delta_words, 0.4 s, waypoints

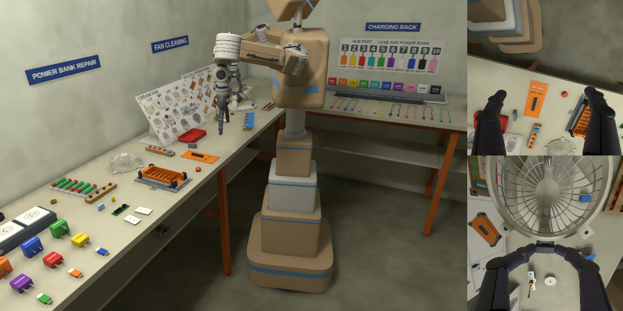R -19 604 2115, 0 100 0, 92 0 -39, 26, tips 0 -22 145, 0 21 145. L -63 539 1355, 0 100 0, -19 0 -98, 126, tips 0 75 146, 0 -74 147. Base. Camera 1587, -2 46 89, 100 4 0

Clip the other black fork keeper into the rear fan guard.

R left 4 up 18 near 5 tipaway 0 open 1t500498500i500500500 L away 1 tipaway 0 B500500500
